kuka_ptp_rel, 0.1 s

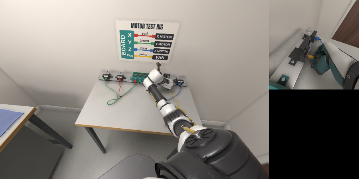R joints 25 30 66 -16 -91 126, 448 -612 25, 32 -27 -91, -65 -76 0, 0, tips 15 38 106, 19 56 107, 7 44 63, -10 42 57, -22 41 51. Torso joints 349. Base. Head -34 45. Camera 73 -50 631, 57 -40 -72, -56 -83 2

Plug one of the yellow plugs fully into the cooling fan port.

PTP_REL {A1 0.85, A2 -0.18, A3 -1.04, A4 -0.34, A5 0.37, A6 -0.21}
GRIP(0.4)
SET_index({index_x -0.3, index_y -1.2, index_z -0.9})
SET_ring({ring_x -0.9, ring_y 0.8, ring_z -0.7})
